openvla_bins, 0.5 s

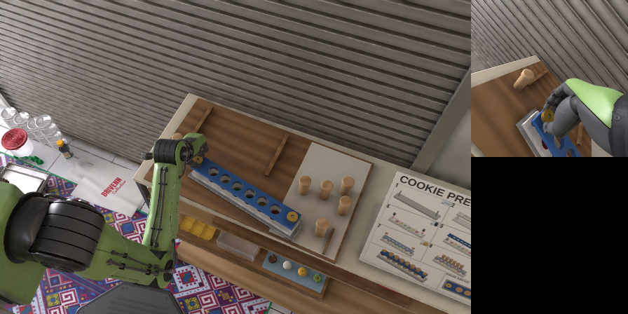R -115 8 1311, 19 55 81, 26 -83 50, 20, tips 11 28 123, 25 63 125, 6 65 125, -10 40 59. Base. Camera 1210, -4 -52 -85

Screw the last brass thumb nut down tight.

128 128 128 147 128 198 12 132 129 128 128 128 128 128 128 128 128 129 127 128 128 128
